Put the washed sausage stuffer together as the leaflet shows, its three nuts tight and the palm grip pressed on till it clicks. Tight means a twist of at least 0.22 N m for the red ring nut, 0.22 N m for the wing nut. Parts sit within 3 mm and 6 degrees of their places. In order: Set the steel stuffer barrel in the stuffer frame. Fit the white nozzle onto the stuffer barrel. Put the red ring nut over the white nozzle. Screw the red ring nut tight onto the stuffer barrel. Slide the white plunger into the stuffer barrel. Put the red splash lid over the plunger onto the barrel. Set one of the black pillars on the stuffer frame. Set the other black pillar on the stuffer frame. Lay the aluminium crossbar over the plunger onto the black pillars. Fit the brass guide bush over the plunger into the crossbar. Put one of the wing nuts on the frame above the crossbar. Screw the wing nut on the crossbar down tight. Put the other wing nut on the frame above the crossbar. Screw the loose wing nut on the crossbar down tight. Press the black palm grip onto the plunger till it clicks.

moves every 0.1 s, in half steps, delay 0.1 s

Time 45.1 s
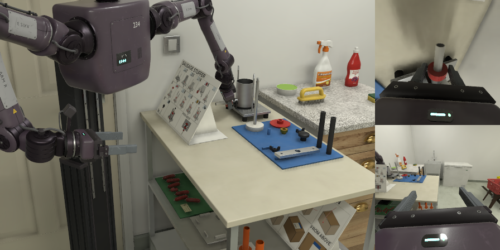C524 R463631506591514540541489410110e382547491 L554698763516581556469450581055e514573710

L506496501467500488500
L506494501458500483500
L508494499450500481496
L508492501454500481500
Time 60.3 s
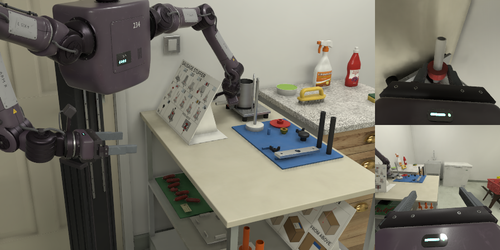C524 R463631505591514540541489410110e383547491 L557698764508566574475429566047e517584708

L496498500504500502500
L496496500508500505500
L496496500510500505500
L496496500510500505500
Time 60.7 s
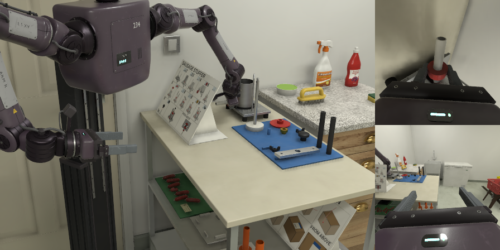C524 R463631506591515540541489410110e383547491 L557698765507563578476426562047e518586707

hold
L498496500502502502500
hold
L496498500
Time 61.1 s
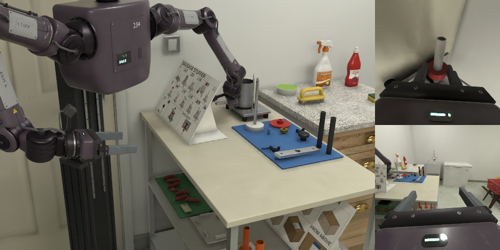C524 R463631506591514540541489410110e383547491 L557698765507561579477424561047e518587707

L496498500502500500510
L496498500502500500509
hold
hold
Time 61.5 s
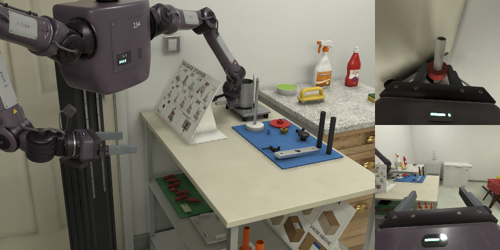C524 R463631506591514540541489410110e383547491 L556698765507560579477423560055e518587707

L498498498498500500500
L498500498486500495500
L498502498473500489500
L498502500456500483500
